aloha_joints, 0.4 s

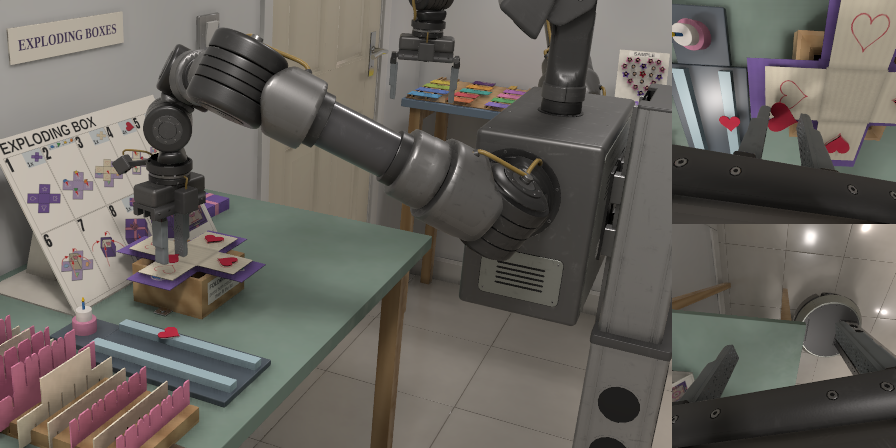R joints 159 45 -132 118 -82 45 -140, 394 -362 273, 0 0 -100, -95 -32 0, 110. L joints 121 28 -123 89 -73 27 -43, 573 282 112, -1 0 -100, -17 -98 0, 31. Torso joints 638. Base. Camera -158 1318 653, 37 -86 -36, -91 -42 5
[2.107, 0.497, -2.150, 1.559, -1.278, 0.474, -0.751, 0.29, 2.783, 0.777, -2.296, 2.064, -1.439, 0.789, -2.441, 1.00, 0.638, 0.000, 0.000, 0.000]

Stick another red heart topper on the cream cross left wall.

[2.058, 0.458, -2.139, 1.490, -1.265, 0.461, -0.579, 0.25, 2.783, 0.777, -2.296, 2.063, -1.439, 0.790, -2.442, 1.00, 0.638, 0.000, 0.000, 0.000]
